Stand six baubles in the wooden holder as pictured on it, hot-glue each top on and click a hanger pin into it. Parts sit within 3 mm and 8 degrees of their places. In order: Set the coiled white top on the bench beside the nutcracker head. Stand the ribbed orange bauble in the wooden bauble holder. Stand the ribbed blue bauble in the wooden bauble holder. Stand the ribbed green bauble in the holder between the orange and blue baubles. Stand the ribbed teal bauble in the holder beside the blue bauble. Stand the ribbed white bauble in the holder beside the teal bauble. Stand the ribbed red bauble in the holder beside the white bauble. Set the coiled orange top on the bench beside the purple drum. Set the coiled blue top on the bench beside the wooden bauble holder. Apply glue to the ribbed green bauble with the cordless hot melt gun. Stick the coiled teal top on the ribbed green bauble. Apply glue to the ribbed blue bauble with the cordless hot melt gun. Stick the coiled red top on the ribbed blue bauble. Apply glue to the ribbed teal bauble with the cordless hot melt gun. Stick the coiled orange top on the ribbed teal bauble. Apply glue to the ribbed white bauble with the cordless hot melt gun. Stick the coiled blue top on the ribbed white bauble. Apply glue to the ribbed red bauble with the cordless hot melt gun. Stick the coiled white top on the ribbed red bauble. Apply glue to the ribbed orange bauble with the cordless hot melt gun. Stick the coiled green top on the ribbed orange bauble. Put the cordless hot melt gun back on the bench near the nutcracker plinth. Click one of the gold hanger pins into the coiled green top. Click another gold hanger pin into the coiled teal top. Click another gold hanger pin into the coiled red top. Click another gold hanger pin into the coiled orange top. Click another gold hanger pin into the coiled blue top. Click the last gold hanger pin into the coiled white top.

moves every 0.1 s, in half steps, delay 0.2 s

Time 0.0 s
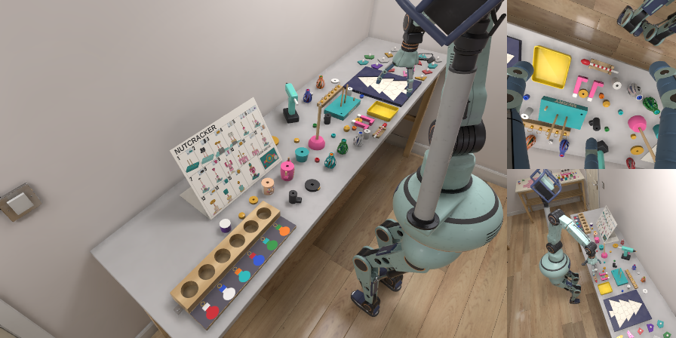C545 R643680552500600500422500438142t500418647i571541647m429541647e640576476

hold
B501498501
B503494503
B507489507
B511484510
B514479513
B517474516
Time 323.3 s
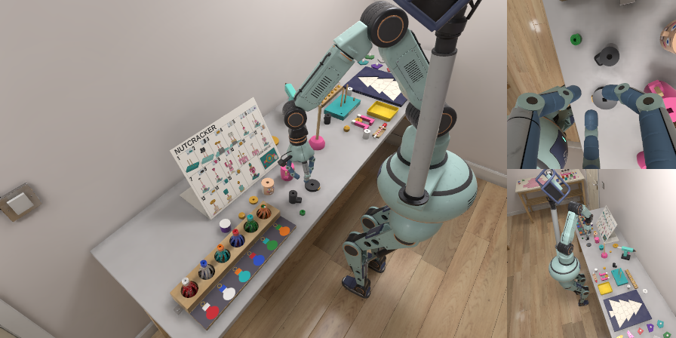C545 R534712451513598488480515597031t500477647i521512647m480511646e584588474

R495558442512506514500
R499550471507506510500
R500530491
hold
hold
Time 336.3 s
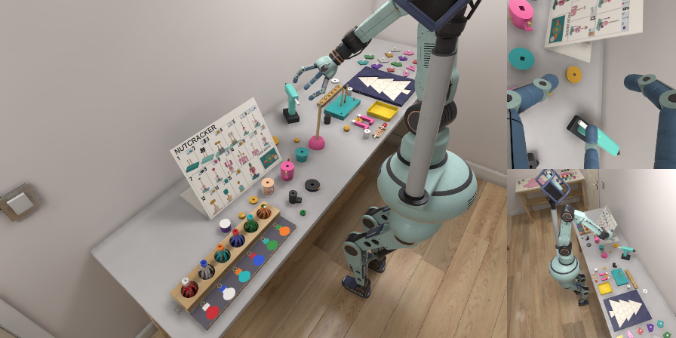C545 R544672543427567489458468585088t500448647i545526646m455526646e623573489

R520548613501494524500
R514564607501494524500
R509580597500494522500
R504592583500494522500
R500594565502496521500
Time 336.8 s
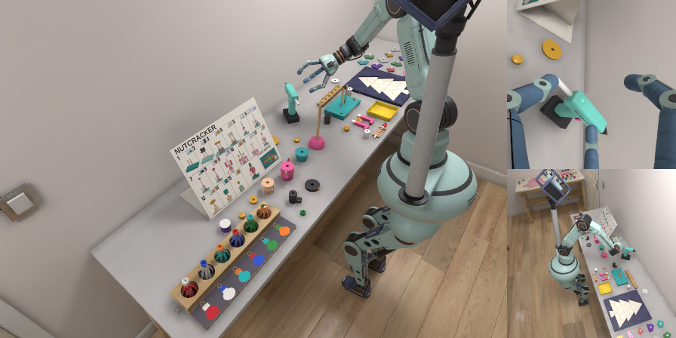C545 R549682571416552484460460583088t500448647i545526646m455526646e617587521

R495590552501496520500
R493570535500498513500
R495550521500498509500
R498526510
R499508503
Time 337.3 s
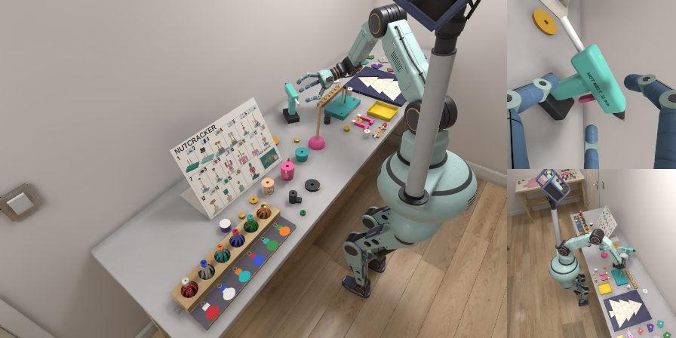C545 R548704588409536479463454581088t500448647i545526646m455526646e614613547

hold
hold
R470500493
R439502486
R435502484
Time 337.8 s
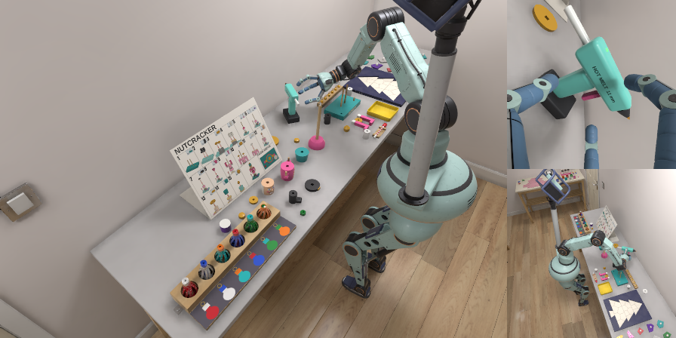C545 R547708589409535479464453580088t500448647i545526646m455526646e614617550

R451500487
R474498493
R493498499
hold
R500500500
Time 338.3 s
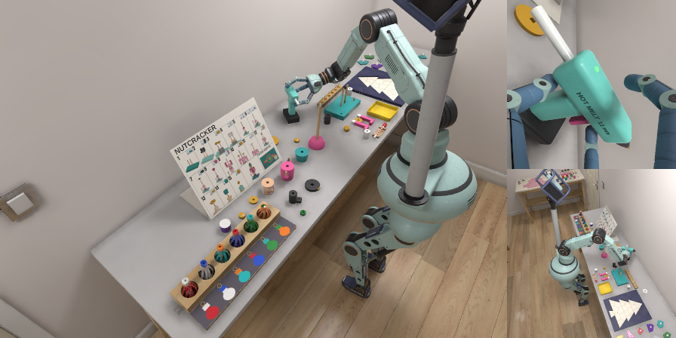C545 R535708586409535479463453580088t500448647i545526646m455526646e607618547

Rt500505500i496497500m504497500
hold
Rt500505500i496497500m504498500
Rt500505500i495498500m505498500
Rt500505500i496498500m505498500
Rt500505500i496498500m504498500
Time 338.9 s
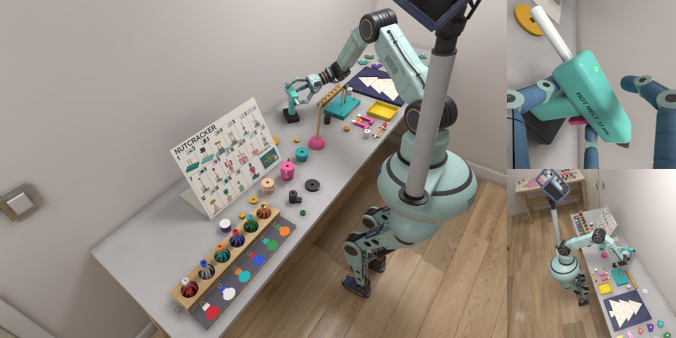C545 R535708586409535479464453580079t500453647i541523646m459524647e607618547

Rt500505500i496498500m504497500
Rt500505500i496498500m504497500
Rt500506500i496498500m500499500
Rt500506500i496497500m499500500
Rt500501499i496497500
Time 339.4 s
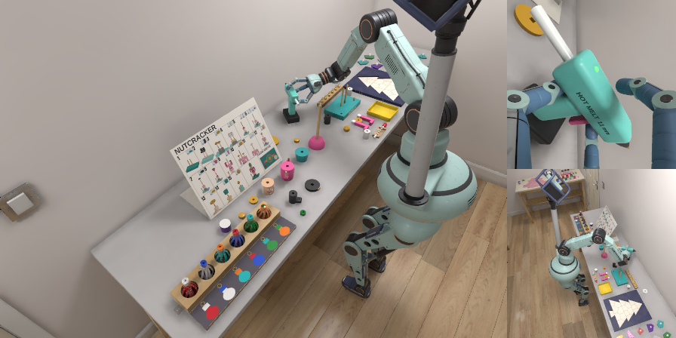C545 R535708586409535479464453580067t500459647i535521647m464521647e607618547

Rt500503499i498498500m504498500
Rt500507498i494496498m509495498
Rt500511498i490495498m511493498
Ri490495497
Rt500509498
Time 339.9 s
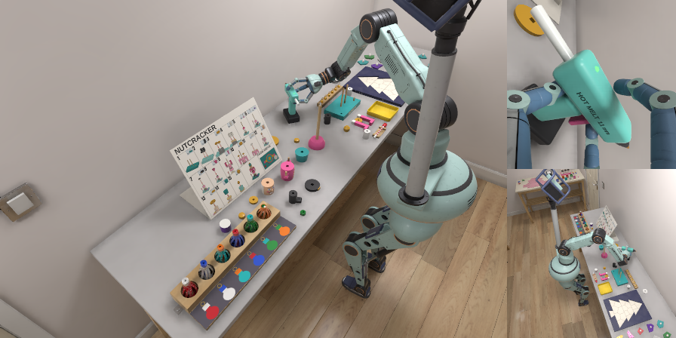C545 R535708586409535479464453580063t500461647i533519646m464521646e607618547

Ri491493497
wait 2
R497470495m507496498
R497438486496498497500
R493412463490494494500t500507498i495496499
R487402444482490491500i497497499
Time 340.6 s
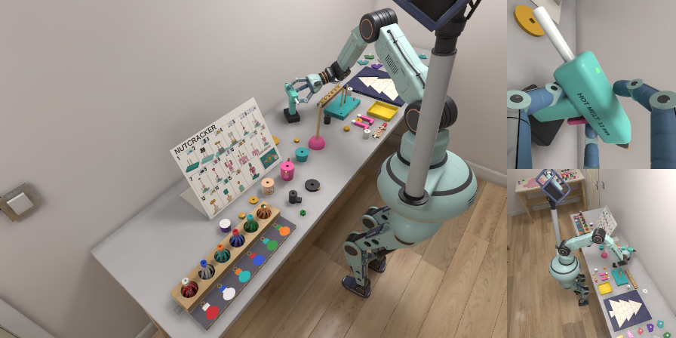C545 R534706586409535479464453580060t500462647i531518646m465519646e607616546

R482402430478488489500
R482406421479488486500t500506499
R481412411479488486500
R480422404478486489500
R480432398478486489500
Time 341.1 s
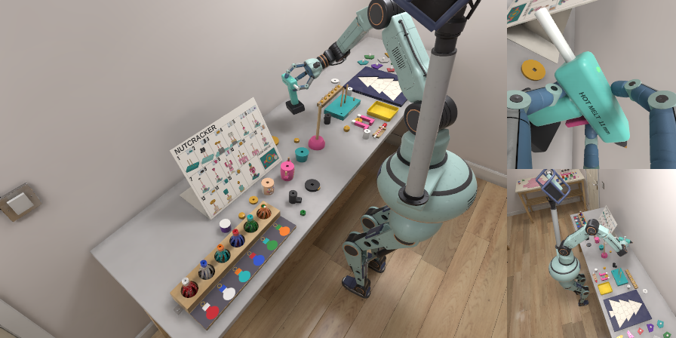C545 R531681570414539467454469583059t500463646i531517645m465520646e608598531

R479442394478486487500
R480454387478488487500
R479462385478488487500i496498500m507494499
R478470381478486489500
R478480381478486489500
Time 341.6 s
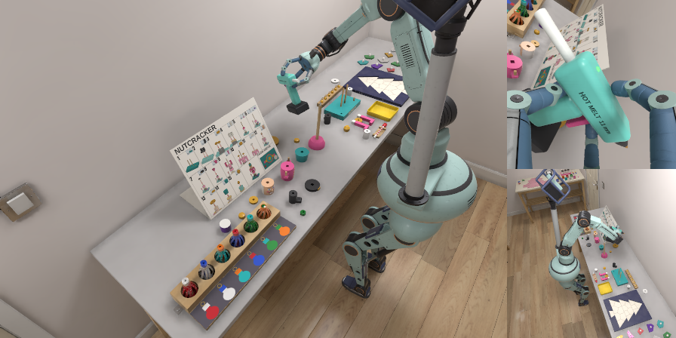C545 R526664541424541450442491581059t500463646i531517645m465520646e609585514

R479490380478488487500
R479498380478488487500
R478506381478488489500
R478514381478486487500
R476522382478488487500
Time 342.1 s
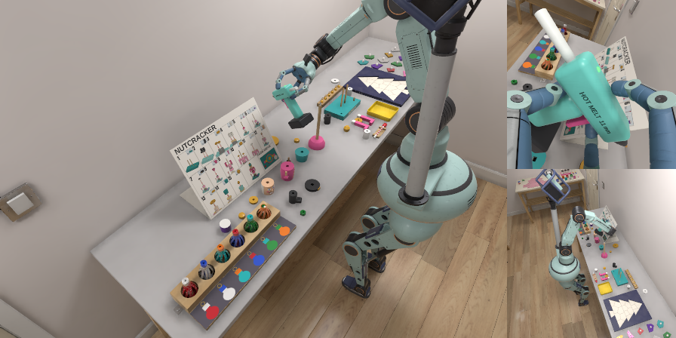C545 R521660511434538436434512575059t500463646i531517646m465520647e608580502

R476528382478488487500
R476530382478488487500
R477534384478488487500
R476536382478488487500m506493498
R478538386479488486500
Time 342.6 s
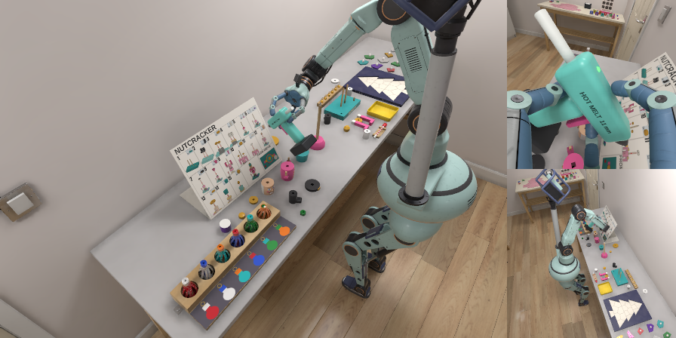C545 R515666475447530421429536561059t500463646i531517646m465521647e600582497

R478542386478488487500
R476548387478488487500
R476556391478488489500
R479564396478490489500
R481564409480490488500
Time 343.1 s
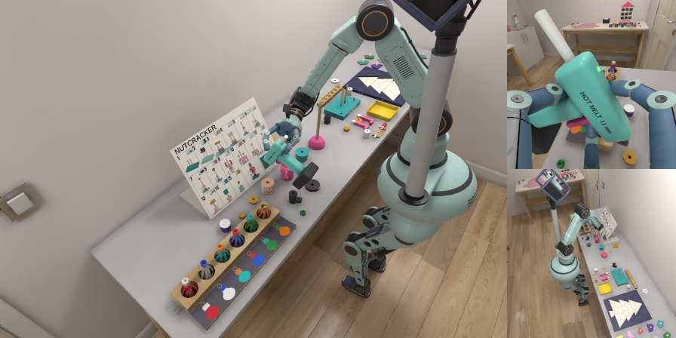C545 R510676443460519410429555543059t500463646i531517646m466520646e582591491

R485560427483492489500
R492552457490496494500
R497542486
R500522500
R501508502499500498500
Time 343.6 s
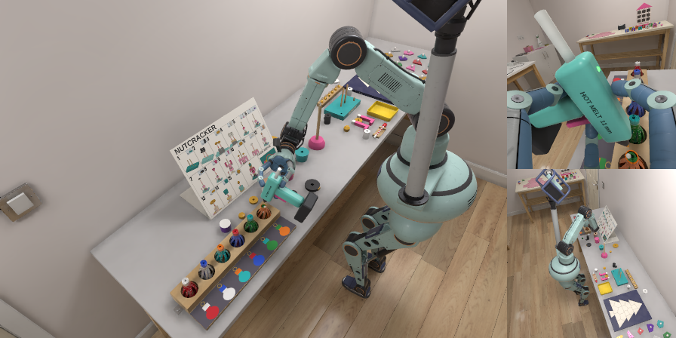C545 R506690422469509405431567529059t500463646i531518646m466520646e564608483

Ri495498498m505492498
hold
R498498501
R496498506
R495498512
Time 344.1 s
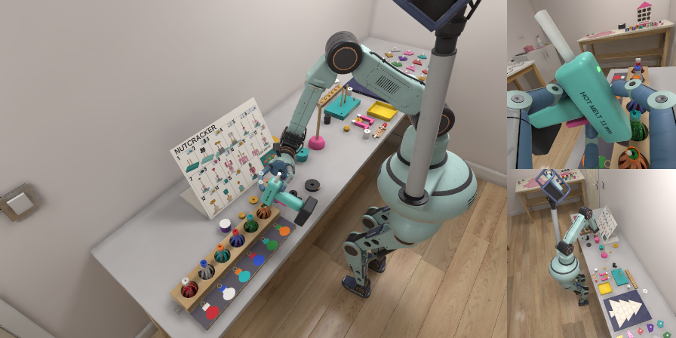C545 R506695421470509405431567528058t500464646i531518646m466520646e563610483

R497498511
hold
R500500500499500498500
hold
Rt500507498i493495498m508491498
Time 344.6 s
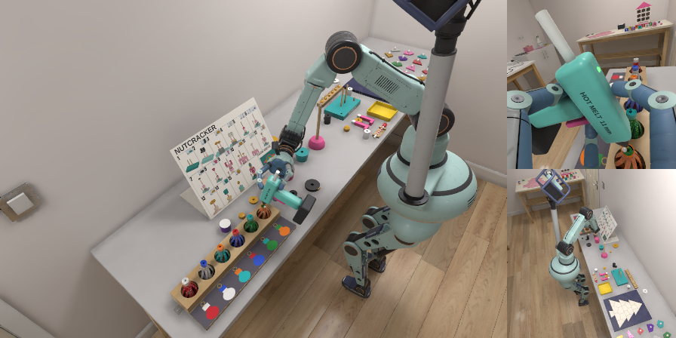C545 R505694423469509405432567528058t500464646i531518646m466520646e563611484

Rt500514496i485491495m516486495
Rt500518494i479487491m522483491
Rt500518494i479487491
Ri479485491m518487493
Rm517489494
hold
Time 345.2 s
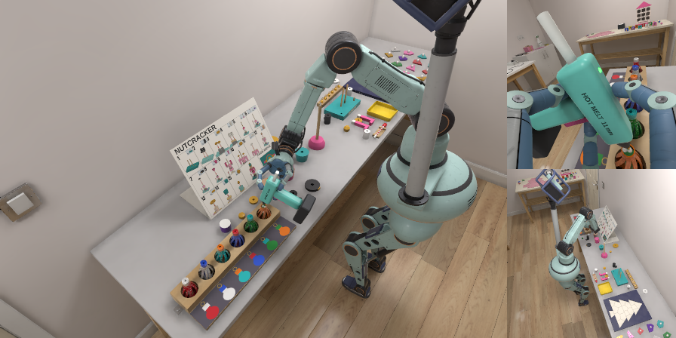C545 R505695423469509405432567528052t500466646i529518646m470515645e562611484

R500498500t500514496i483486493m515491495
R500496500t500510498i487488495m510493497
R500488500t500507498i490490496m507495498
R504466503501500502500t500506499i492491497m505496499
R509442509505500509500t500505499i493493498m504497499
R532432536510500520500t500505499i494494498m504496499
R555434564515500530500t500505499i495495498m504495499
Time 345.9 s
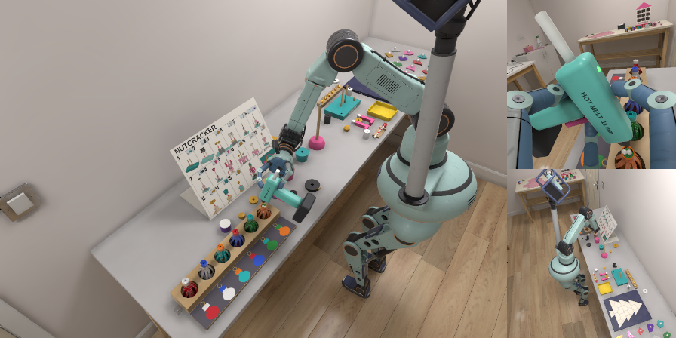C545 R505693423469509405432567528055t500465646i530517646m469517646e564608484

R572450584518500536500t500504499m504494499
R580468592518498536500i496496499m504494499
R582482595518498536500i496497499m504494499
R582490595518498536500m503494499
R584492594518498536500t500504499
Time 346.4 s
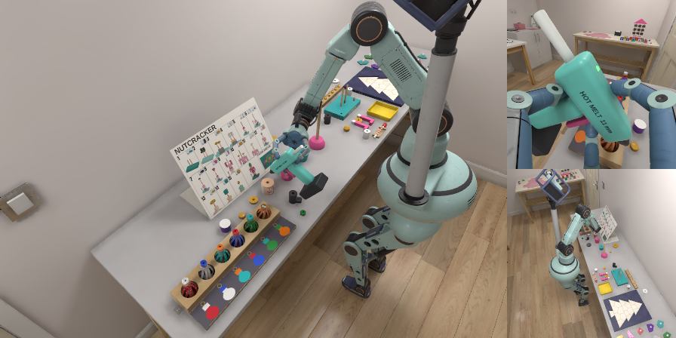C545 R517678438466513407418544536058t500463647i531516646m467520646e582592492

R586496598519498537500i497498499
R586502598519498537500
R586510598519498537500i498499499
R581524593518498536500m506495498
R575544585518498536500
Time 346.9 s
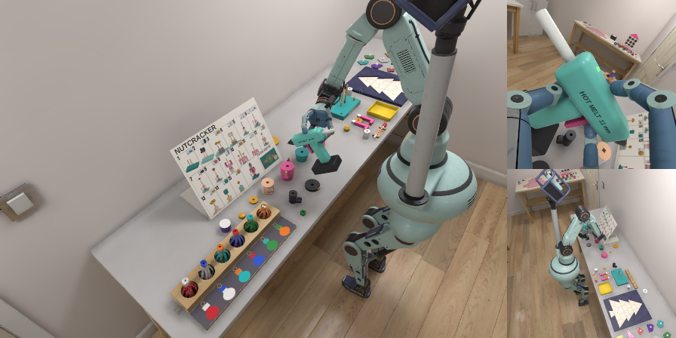C545 R542676467461517410408502540059t500463647i530516646m465519646e597586503

R553576560520498535500
R530604536520500535500
R512606514516500532500
R505594504514498527500
R502568499509498513500
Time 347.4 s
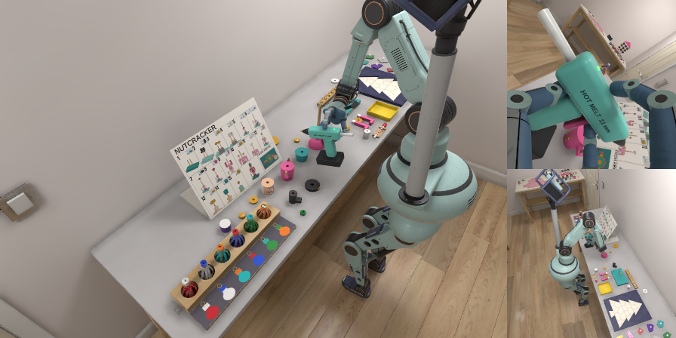C545 R558692486455518413414464537059t500462647i530516645m464518646e598596522

R502544499m507497499
R502522499i500500501
R500506500502500499500
Ri497500500m503493499
hold
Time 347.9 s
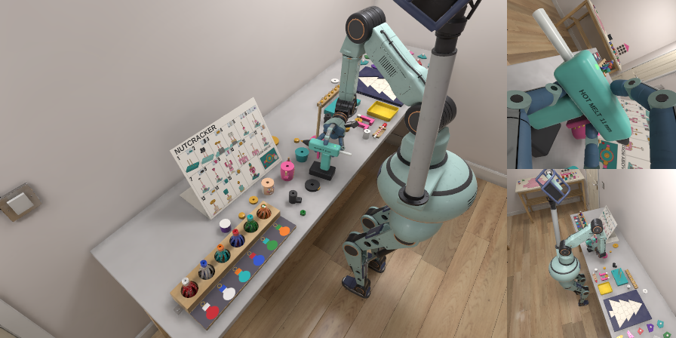C545 R559708486453518413419451534059t500462647i531516645m466520646e591610532

R500502500500502500500t500504499m502495499
Rt500501500i499500500m501498500
R497500499502500499500t500499500i501500500m499501500
R498500501t500496500i503501500m497501500
R501500502t500495500i505503500m496501500
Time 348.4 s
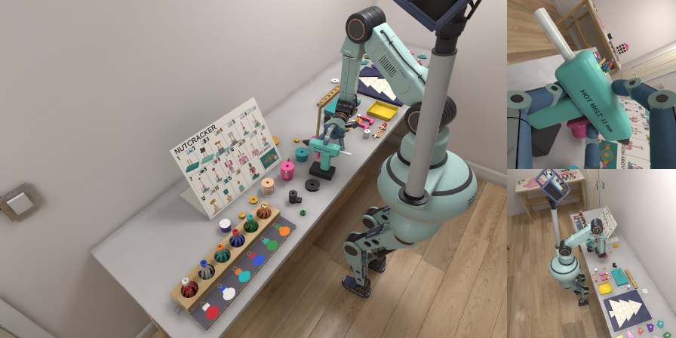C545 R559708486453518414420451534060t500462647i532517646m466521646e591610532

Rt500485500i514509500m487505500
R501498502t500488500i511508500m487505500
Rt500492500m493503500
Rt500499500m499500500
hold
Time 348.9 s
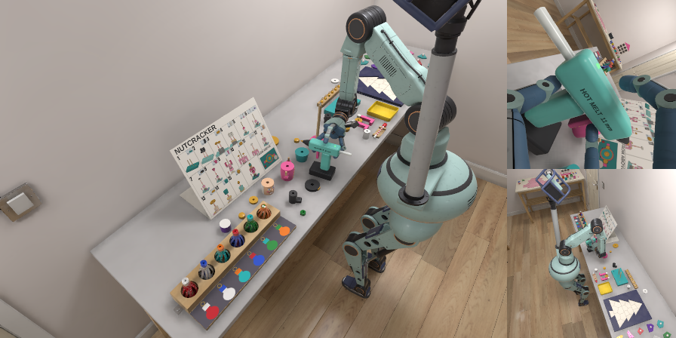C545 R559708487453519414419451533085t500449647i543523646m455526647e591610532

hold
R514504522
R526506547
R531504556
R526502547
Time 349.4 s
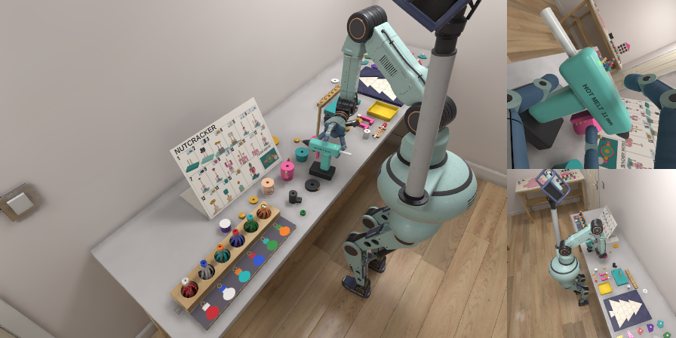C545 R560709490453519414419451533089t500448647i545526646m454526647e592610533

R515502529
hold
R500500500
hold
R500494500t500506500i494497501m505497500
R500470500511494499500t500512500i489494501m510494500
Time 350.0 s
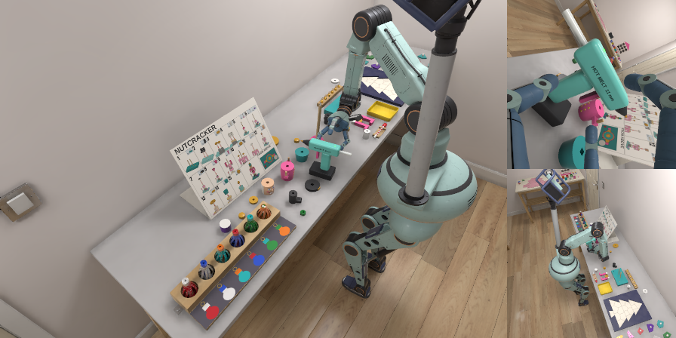C545 R565709498453519414419451533089t500448647i545526646m454526647e598611538

R498440496521490498500t500512500i489494500m510494500
R492414484530486498500t500512500i489494500m510494500
R482404469537482497500t500513500i489494500m511494500
R467420440540478495500t500513500i489494500m511494500
R455446413543478496500t500512500i489494500m511494500
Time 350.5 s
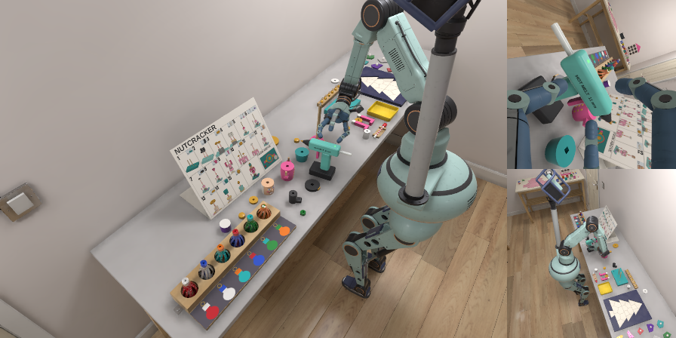C545 R565700498457529414418449524067t500459647i536520647m463521647e602595525

R447474397543478496500t500506500i495497500m506496500
R446498393541480497500t500504500i496498500m505497500
R444514394541480497500t500503499i497498499m502499499
R444524394543480496500t500506497i493496497m506496497
R445532396543480496500t500500499i499500500m502499500
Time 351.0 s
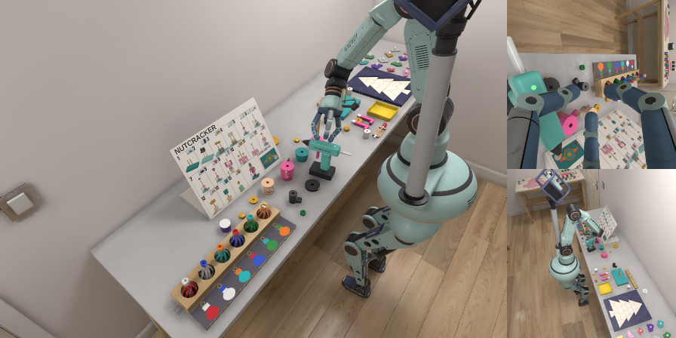C545 R553686474477565428415451483035t500476647i522513647m477513647e612576492

R448540398543480496500t500498501
R449552400543478496500
R453564407541480497500
R460582422541480497500
R467596436543480496500
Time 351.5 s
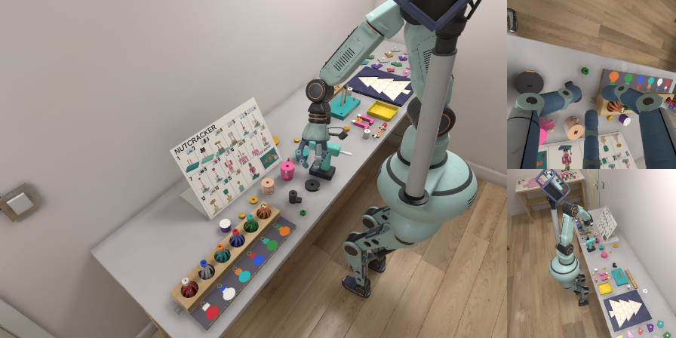C545 R539696447492590456420468449031t500477647i520512647m480512646e605577479

R478600457539480498500
R490594476535482498500
R497574490527488500500
R501554497520492499500
R501526502509496500500
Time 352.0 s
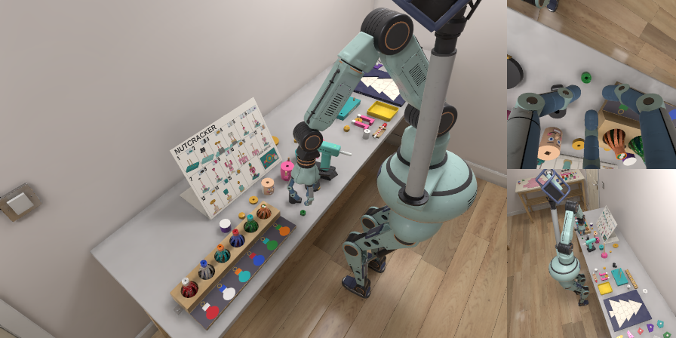C545 R532718433499599488430490429031t500476647i520512647m480512647e582590462

R501510502
hold
hold
R500524500
R500546500502500499500
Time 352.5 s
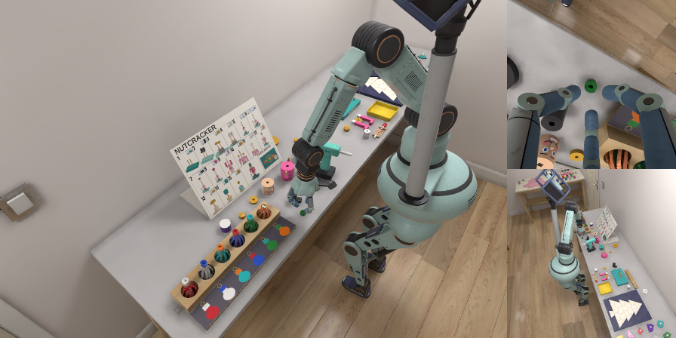C545 R533727433500600499434499425031t500476647i520512647m480512647e578594458

R500548500
R500536500
R501520502
hold
R500500500
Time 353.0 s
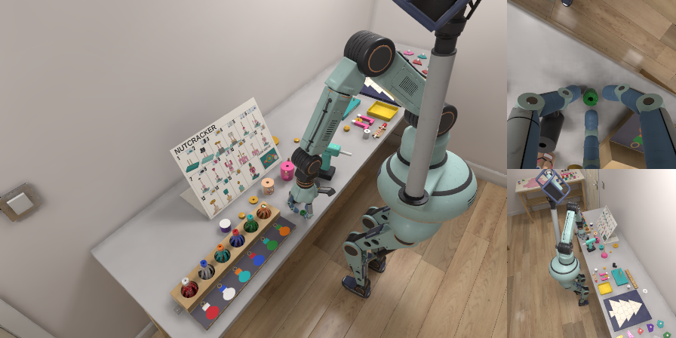C545 R533736433500600500434500425031t500476647i520512647m480512647e573600456

hold
Rt500506500i496497500m504498500
hold
Rt500506500i495497500m504497500
Rt500506500i495497500m504497500
Rt500506500i495497500m504497500
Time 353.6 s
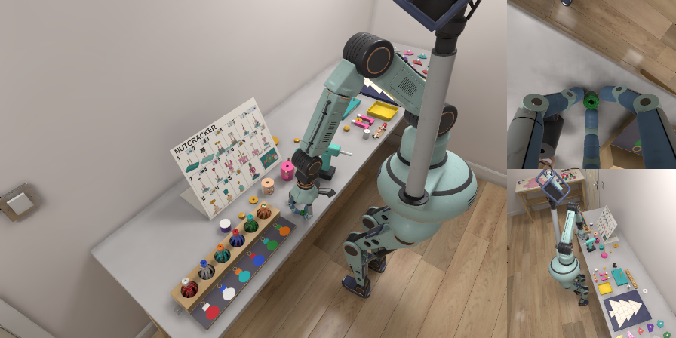C545 R533737433500600500434500425023t500481647i517510647m482510647e572600456

Rt500504500i495497500m505498500
Rt500503498i496498498m504498498
hold
hold
Rm503498498
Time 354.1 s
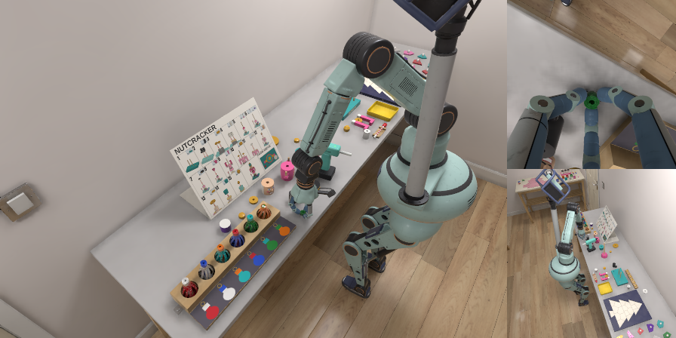C545 R533737433500600500434500425017t500485648i514508648m485509648e572600456

hold
hold
R496470500
R486440498
R459426494
R429430489
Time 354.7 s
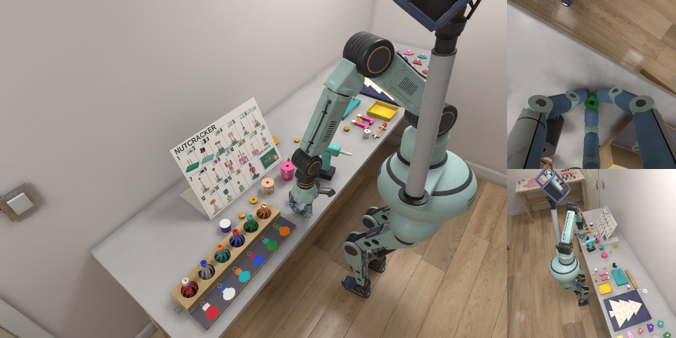C545 R532735433500600500434500425017t500485647i514508647m485509647e573599456

R404434484
R394442482
R400450484
R414458485
R434466489
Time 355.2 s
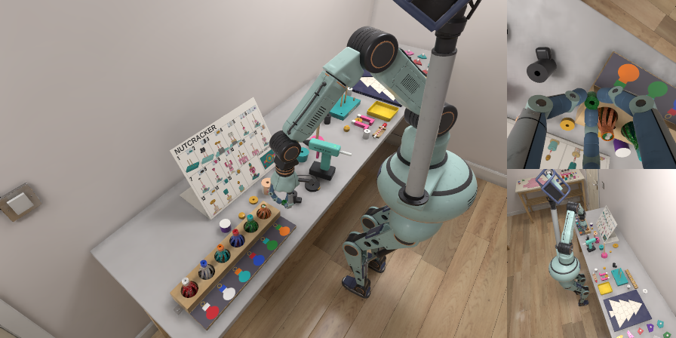C545 R512716430500600500434500425017t500485647i514508647m485509647e574598457

R453478492
R476488497
R493496499
hold
hold
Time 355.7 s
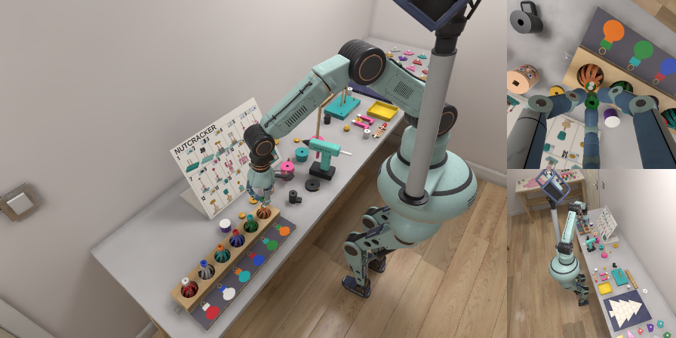C545 R497708427500600500434500425017t500485647i514508647m485509647e568605455

R502522504
R503542505
R502542504
R501530502
hold
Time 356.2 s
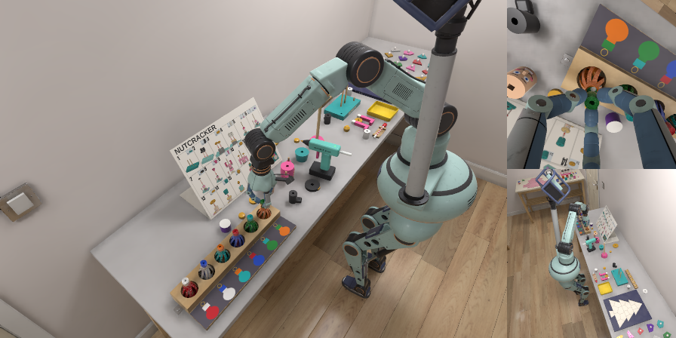C545 R497714427500600500434500425017t500485647i514508647m485509647e567606455

R500504500
hold
R500502500
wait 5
R500496500
R500490500
R500490500
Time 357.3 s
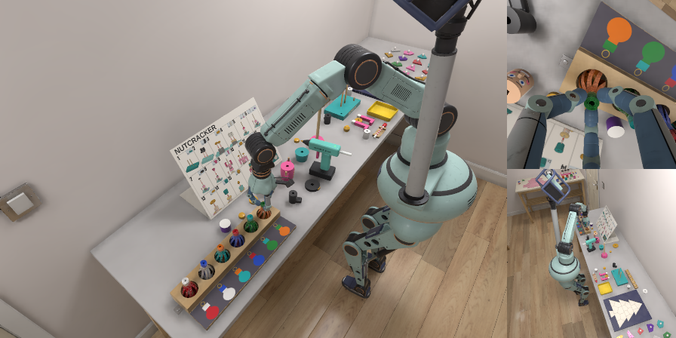C545 R497716428500600500434500425017t500485647i514508647m485509646e566608455

R498494501
hold
hold
hold
R500504500
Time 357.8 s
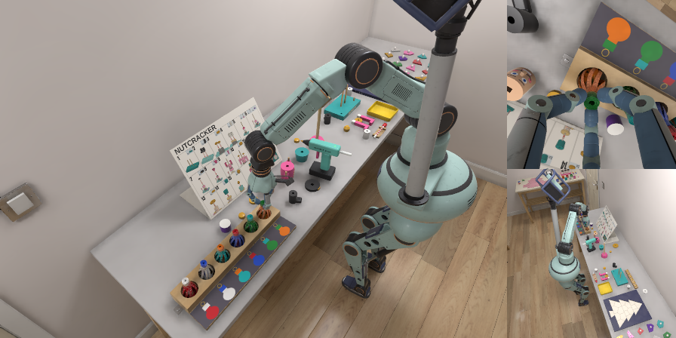C545 R497715428500600500434500425017t500485647i514508647m485509646e566607455

R501508502
R501510502
R500506500
R500504500
hold
hold
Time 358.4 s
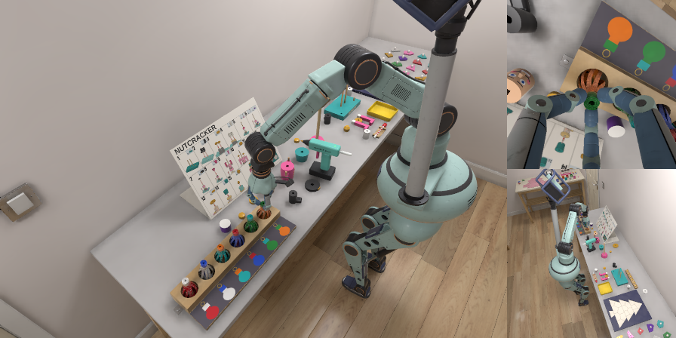C545 R497716428500600500434500425017t500485647i514508647m485509646e566608455

Rt500501499i498498498m502499499
Rt500501500i499499500m501500500
Rt500499500i501501500m499501500
Rt500497500i503502500m497502500
Rt500495500i504503500m495503500
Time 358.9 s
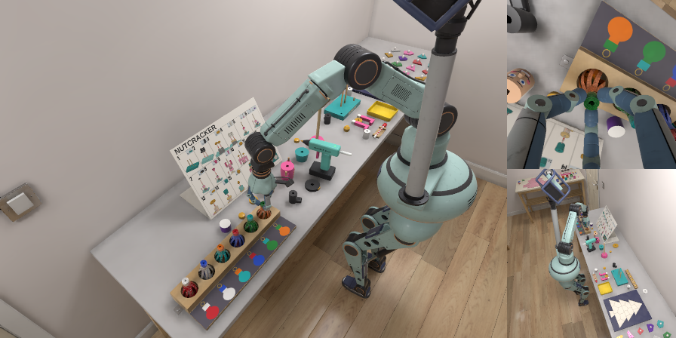C545 R497717428500600500434500425018t500484647i515508647m484509647e566608455

Rt500493500i506503500m494503500
Ri504502500m498501500
hold
hold
hold
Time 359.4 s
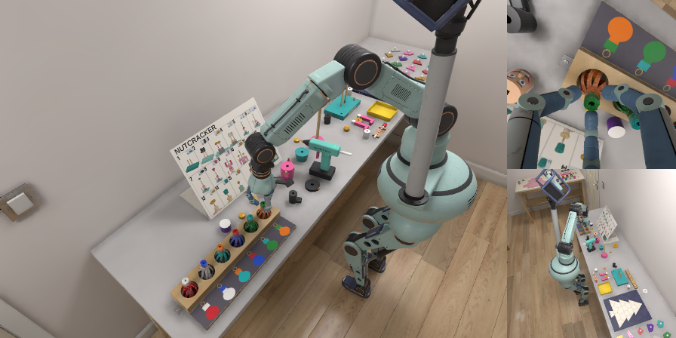C545 R497717428500600500434500425031t500477647i520512647m479512647e566608455

R503466501496502500500t500488500i510506500m490506500
R509434509492504502500t500476500i520512500m479512500
R535426538479510504500t500474500i523513500m476514500
R564436568468518503500
R581448589461522502500
R587458592461522502500
